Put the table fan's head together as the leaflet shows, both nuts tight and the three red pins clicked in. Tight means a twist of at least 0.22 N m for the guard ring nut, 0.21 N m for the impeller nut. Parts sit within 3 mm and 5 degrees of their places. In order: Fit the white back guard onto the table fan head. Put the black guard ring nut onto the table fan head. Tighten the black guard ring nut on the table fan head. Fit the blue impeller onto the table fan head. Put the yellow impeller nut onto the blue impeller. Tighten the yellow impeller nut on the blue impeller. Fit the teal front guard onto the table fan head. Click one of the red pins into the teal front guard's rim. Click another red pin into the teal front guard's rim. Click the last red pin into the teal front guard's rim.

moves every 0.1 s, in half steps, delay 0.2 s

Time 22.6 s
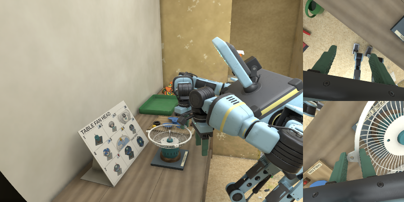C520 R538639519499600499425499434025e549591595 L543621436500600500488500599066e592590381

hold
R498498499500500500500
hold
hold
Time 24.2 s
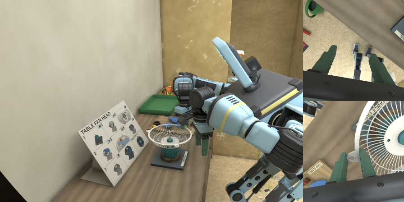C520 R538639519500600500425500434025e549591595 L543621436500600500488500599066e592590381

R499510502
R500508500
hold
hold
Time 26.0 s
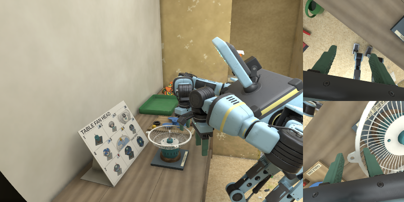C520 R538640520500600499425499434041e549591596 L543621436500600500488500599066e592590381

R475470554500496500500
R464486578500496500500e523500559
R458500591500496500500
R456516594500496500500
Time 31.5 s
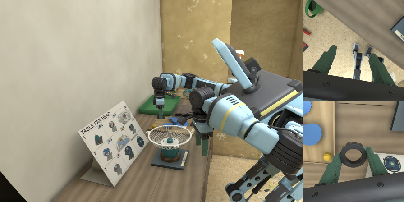C520 R508637554500600500502500400050e555595610 L543621436500600500488500599066e592591382

R518468400498466499500
R516470399500466500500e481474418
R517472398500464500500
R517474398500464500500
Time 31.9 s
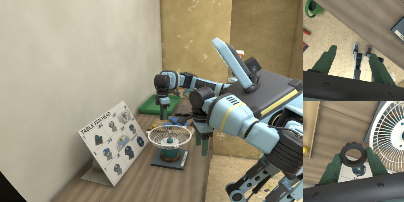C520 R511629532500600500529500404050e549590594 L543621436500600500488500599066e592591381

R518480400500464500500
R515494410499466502500
R513512424499470502500e498502437
R507542452500478500500e496516465
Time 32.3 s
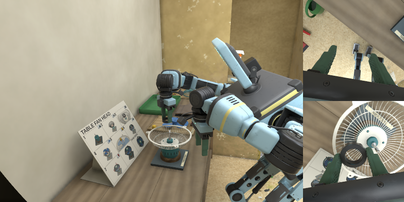C520 R514624509500600500554500416050e547588574 L543621436500600500488500599066e592591381

R502564477500484500500e493526490
R502566492
R501552498
R500530500
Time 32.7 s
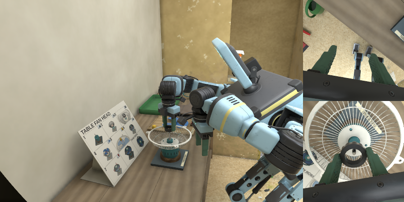C520 R516634500500600501566501425050e545593570 L543621436500600500488500599066e592591381

hold
hold
hold
R500502500
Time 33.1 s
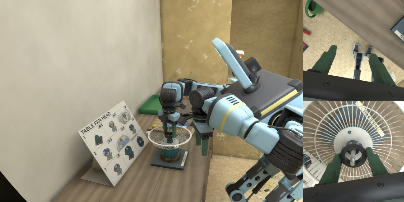C520 R516640500500600500566500425050e545595570 L543621436500600500488500599066e592591381

R499506502
R499510502
R500510500
R502510501
R502510501
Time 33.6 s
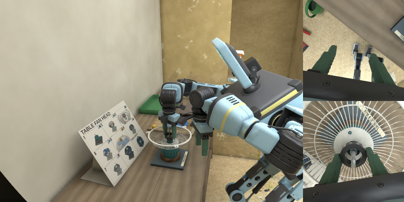C520 R516641500500600500566500425050e545596571 L543621436500600500488500599066e592591381

R500510500
R498508499
R500508500
R500510500
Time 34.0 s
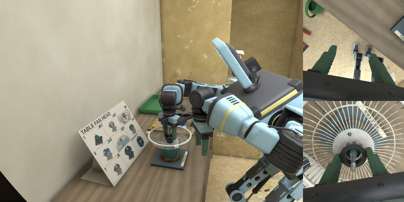C520 R516644500500600500566500425050e544597571 L543621436500600500488500599066e592591381

R500510500
R500510500
R500510500
R500510500
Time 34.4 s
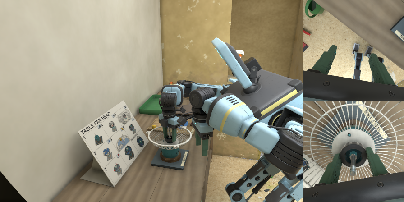C520 R516646500500600500566500425050e544598571 L543621436500600500488500599066e592591381

R500508500
R500500500
hold
hold
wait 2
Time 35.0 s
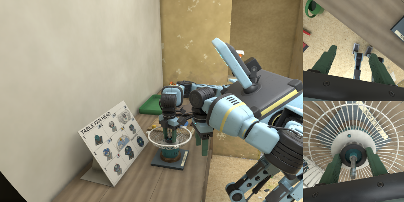C520 R516646500500600500566500425050e544599571 L543621436500600500488500599066e592591381

hold
R500500500500506500500
R500502500500546500500
R500502500500588500500
R500504500499606502500e501496503
R500504500499608502500
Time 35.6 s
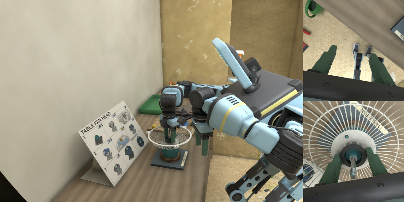C520 R516646500500600500537500407050e544599571 L543621436500600500488500599066e592591381

R500504500500610500500e503488499
R500504500500610500500
R500504500499610502500
R500504500499610502500e502490501
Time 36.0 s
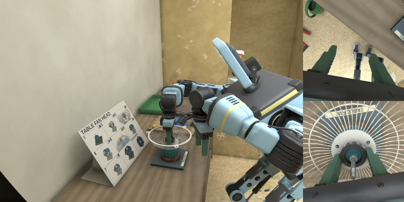C520 R516647500500600501457500410050e544597571 L543621436500600500488500599066e592591381

R500504500499610502500
R500504500499610502500
R500504500499610502500e502490501
R500504500499608502500
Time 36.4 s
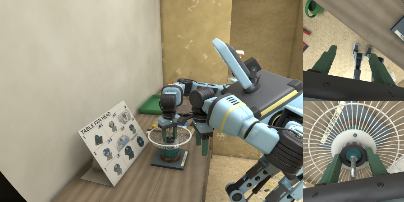C520 R516647500501600501404501472050e545596571 L543621436500600500488500599066e592591381

R500504500499608502500
R498504499499610502500e502490501
R498504499499610502500
R498504499501610503500e504484500
